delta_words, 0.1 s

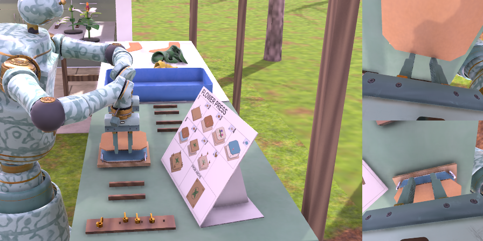R -183 664 1410, 1 100 0, -99 1 -10, 34. L -200 662 1589, -1 100 0, -99 -1 -11, 33. Base. Camera 735, 1 37 93, 100 -2 0

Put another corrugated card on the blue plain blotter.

R left 3 down 18 away 6 tipaway 1 ccw 1 close 1 L left 2 down 18 near 4 tipnear 1 ccw 1 close 1 B500500500
